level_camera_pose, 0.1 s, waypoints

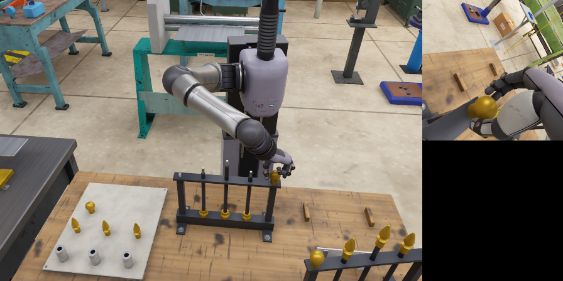R 187 678 710, -1 100 0, 96 1 27, 38, tips 12 14 105, 20 64 105, 5 65 105, -9 34 55. Base. Camera 906, 0 61 79, 100 0 0
R547670427499600500596501527038t500500500i500500500m500500500r500500500 B500500500

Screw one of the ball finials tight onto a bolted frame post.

R546670428500600500522500598038i501500500r500500499
